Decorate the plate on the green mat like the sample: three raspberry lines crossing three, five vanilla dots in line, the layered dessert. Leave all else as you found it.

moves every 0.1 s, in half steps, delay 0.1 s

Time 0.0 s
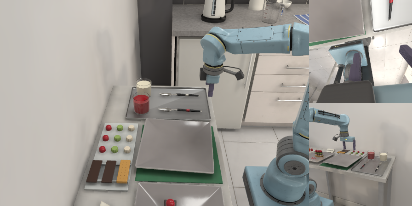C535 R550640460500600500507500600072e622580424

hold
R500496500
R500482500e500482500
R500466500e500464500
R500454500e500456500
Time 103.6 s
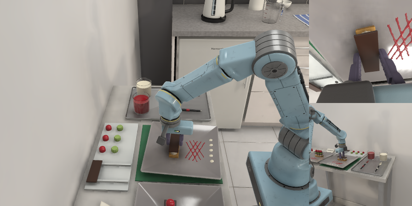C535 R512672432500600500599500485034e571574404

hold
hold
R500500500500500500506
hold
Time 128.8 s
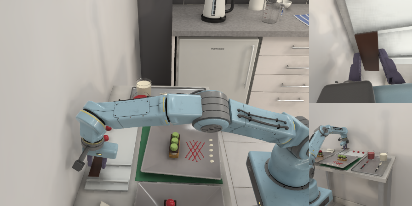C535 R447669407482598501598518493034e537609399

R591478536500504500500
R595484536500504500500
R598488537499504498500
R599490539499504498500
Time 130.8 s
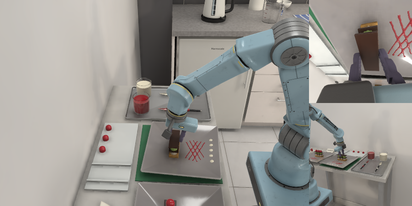C535 R511666432482598502597519485034e582568407

hold
R500502500500502500506
hold
hold
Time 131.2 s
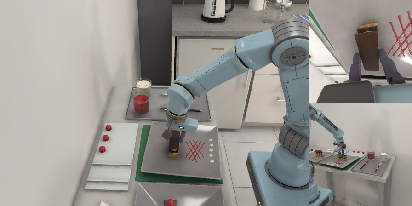C535 R511666432481598502597519484034e581568407

hold
R500496500
R502474499
R497454499502496499492
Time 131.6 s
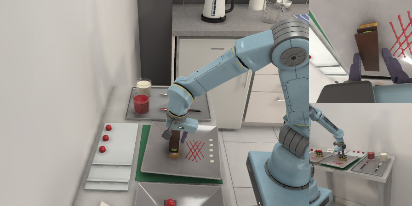C535 R511666432482598502597519484040e582568407

R466466498505484498500
R428490497506474495500
R409506497508468494500
R411508497511466495500
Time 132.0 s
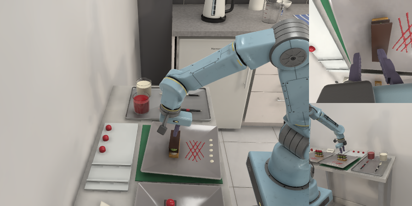C535 R504660431483599504598517496032e579569407

R408512496511464495500
R411518497511464495500
R413520498511464495500
R412520496509464496500
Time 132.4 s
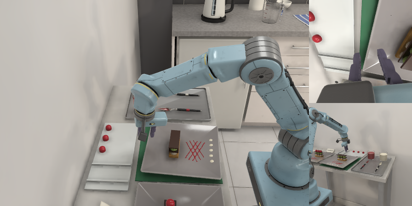C535 R484662431486599508597512523032e562579405

R414520495509464496500
R415520497511464495500
R411522497511466495500
R409524497509468496500
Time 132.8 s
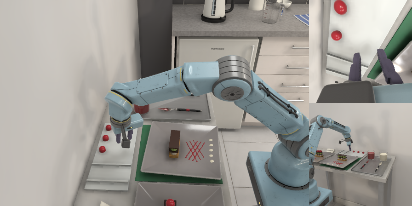C535 R462667430488598512585504553032e543598408

R427524498505476498500
R445518501504486498500
R471510500502494499500
R491504500501498502500
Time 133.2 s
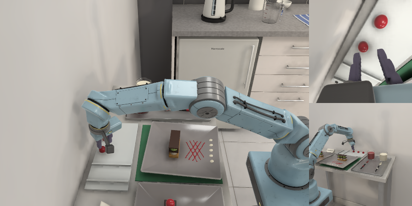C535 R447671430489598515576499565032e533612412

hold
hold
R498512501
R497524499
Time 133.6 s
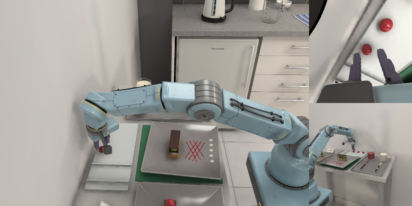C535 R447672429488598515575500566032e533611411

R500528500
R503522501
R503512503
R503506503
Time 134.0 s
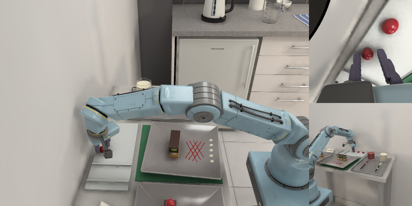C535 R447677430488598515576500566032e533612411

hold
hold
hold
R500500500500500500490
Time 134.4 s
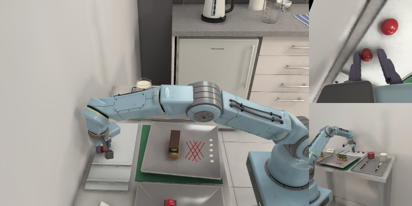C535 R448677430487598515576500566032e533612411

hold
hold
hold
hold
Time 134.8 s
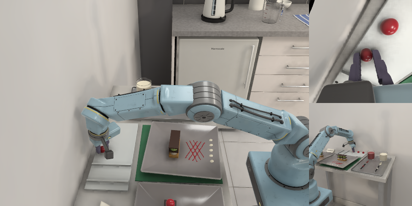C535 R448677430487598515576500566023e533612411

hold
R500476500
R504452500
R533448505500504500500
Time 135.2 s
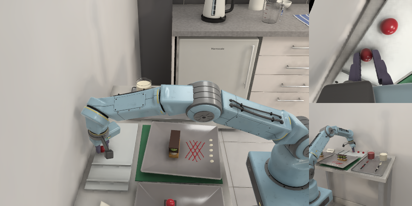C535 R448676430488598515575500566023e533611411

R562458507500510500500e547428479
R583464509500514500500
R591472512500516500500
R596478514500518500500
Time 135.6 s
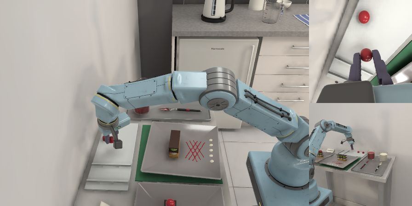C535 R462665431488598515580500559023e547593407

R597482511499520498500
R597482511499520498500
R598484513502520499500
R600484512502520499500
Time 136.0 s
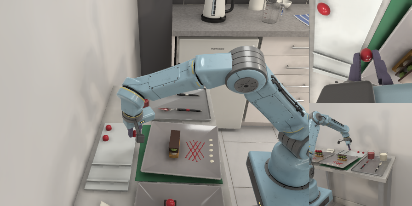C535 R483661434491598516588501547023e562579405

R599486510500518500500
R597492511500516500500
R593500511499512498500
R574508508501508497500
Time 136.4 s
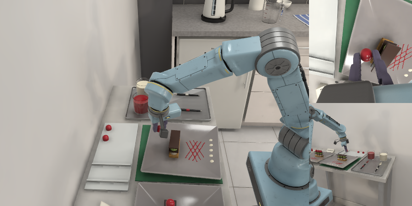C535 R502659436492598518593501536023e575571405

R551510506
R525506502
hold
hold
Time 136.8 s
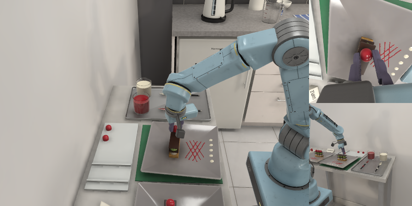C535 R514661438494598518594500533023e583567407

hold
hold
R498506501
R498512501
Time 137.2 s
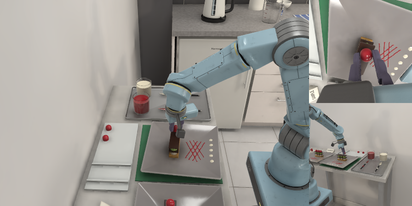C535 R514661438494598518594500533023e582567407

R500514500
R500512500
R500508500
R500506500
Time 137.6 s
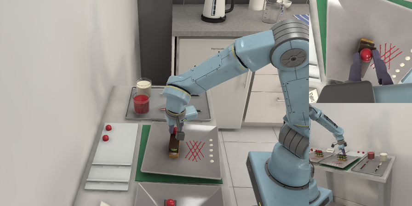C535 R514664438494598518594500533023e581568406

R502504499
hold
R500500500
hold
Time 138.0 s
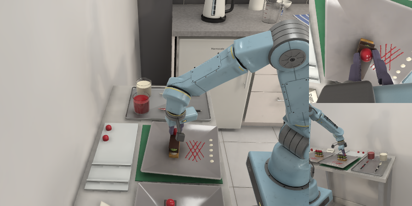C535 R514664438494598518594500533023e580568406

R500500500500500500509
R500500500
hold
hold
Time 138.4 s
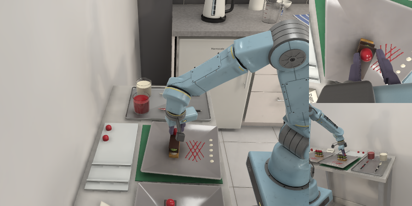C535 R514664438494598518594500533032e580568406

R500496500
R497474499
R490456498
R461468502500494500500
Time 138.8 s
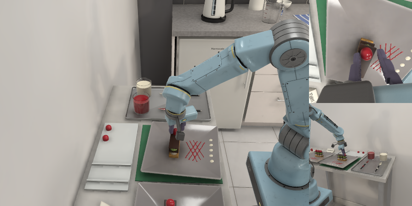C535 R514661438494598518594500533032e582567407

R431490507500488500500
R410504510500486500500
R406510510498484501500
R404518511500482500500
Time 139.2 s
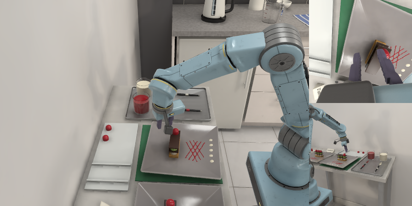C535 R501658439493598518592500540032e573572407

R406524510500482500500
R406526510500482500500
R406526510498484501500
R406524510499484503500
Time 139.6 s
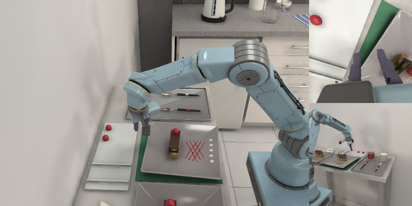C535 R480662441491598516586499552032e556583409

R406526510501482502500
R407528509500484500500
R412528509500486500500
R430524510501490502500
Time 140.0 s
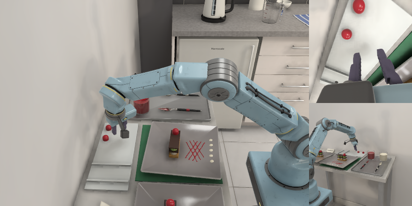C535 R457668443489598515578499563032e537603417

R454518505499494503500
R477508502
hold
hold
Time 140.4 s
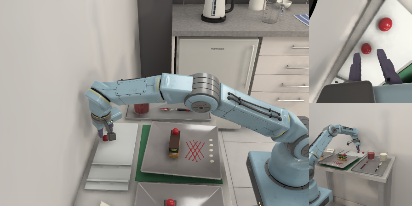C535 R448672444488598514575500566032e533610420

hold
R497512499
R497524499
R500528500
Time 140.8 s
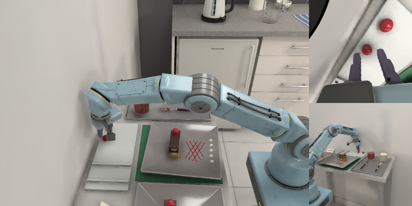C535 R448673444487598514575500566032e532611419

R503522501
R503514503
R503508503
hold
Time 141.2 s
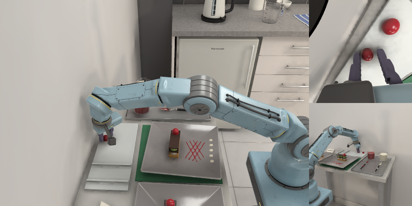C535 R448678445487598514575500566032e532612419

hold
R500500500500500500491
hold
hold
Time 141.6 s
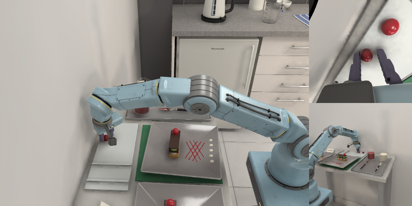C535 R448678445487598514575500566032e532612419

hold
hold
hold
R500474500
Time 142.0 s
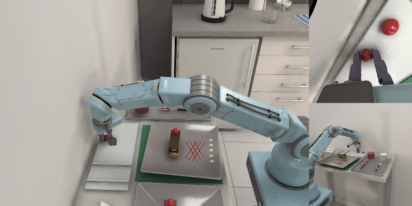C535 R448678445487598514575500566023e532612419

R504450498
R531446495500506500500
R560456486500510500500e546430466
R579460482500514500500
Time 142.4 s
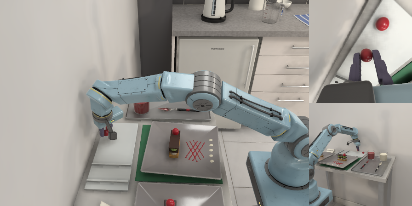C535 R451670444488598514576500565023e535606418

R588468480502516499500
R592476480502518499500
R596478479500518500500
R596480479500520500500
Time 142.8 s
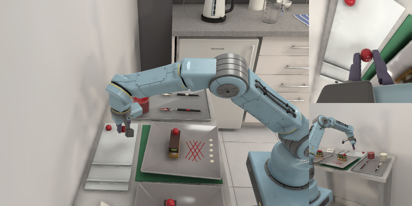C535 R470663440489598516583500555023e550589410

R596480479499520498500
R594482479501520497500
R597484480502520499500
R596490479500516500500
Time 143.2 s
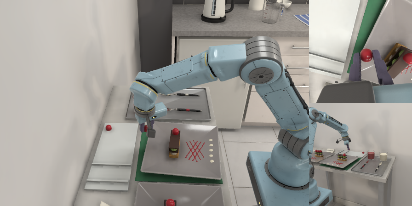C535 R493658435492598517591500540023e571574404

R592498480499512498500
R570506484501508497500
R549510487
R524508494500502500500
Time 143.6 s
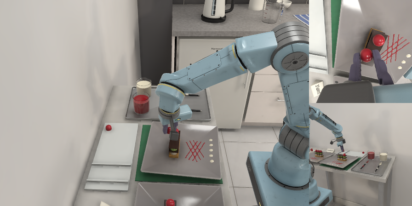C535 R510658431493598518594500533023e581568404

R508502499
hold
hold
hold
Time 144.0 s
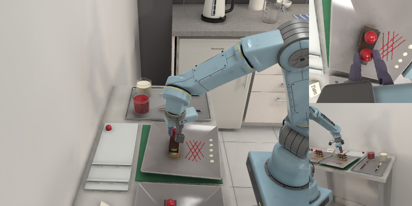C535 R513659430494598518595500533023e584567404

R498510501
R500520500
R500522500
R500518500
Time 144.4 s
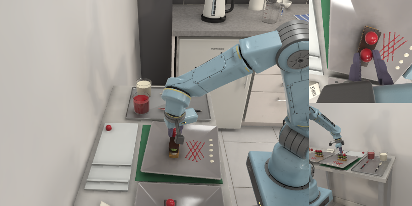C535 R513662430494598518595500533023e582568403

R500514500
R500510500
hold
hold
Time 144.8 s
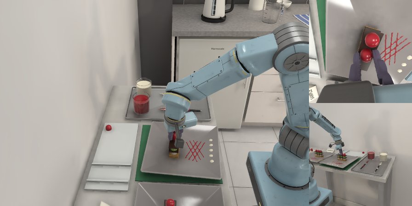C535 R513664430494598518595500533023e581569403

hold
R500500500500500500509
hold
hold
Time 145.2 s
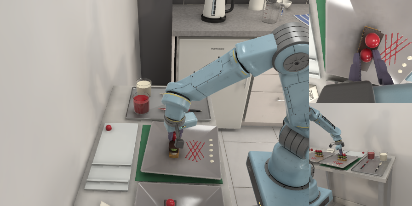C535 R513664430494598518595500533027e581569403

hold
R500486500
R497462499
R476458506500496500500
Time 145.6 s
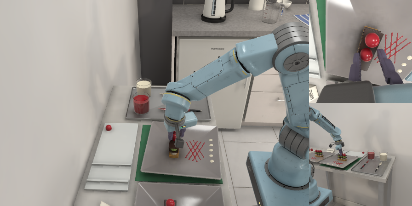C535 R513663430494598518595500533032e581568403

R446478522500490500500
R422498535500486500500
R412508542500484500500
R410514543500484500500
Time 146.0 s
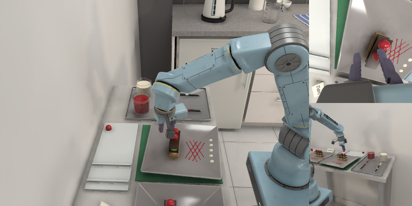C535 R500658436492598517592500540032e571573406

R407522542500484500500
R409524541500482500500
R409524541500482500500
R410524543500484500500
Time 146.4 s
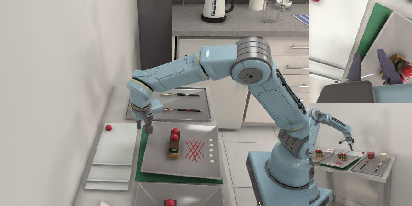C535 R480662445491598516586499552032e554585412

R409524541501484502500
R409526541501484502500
R411528540498484501500
R422528535498488501500
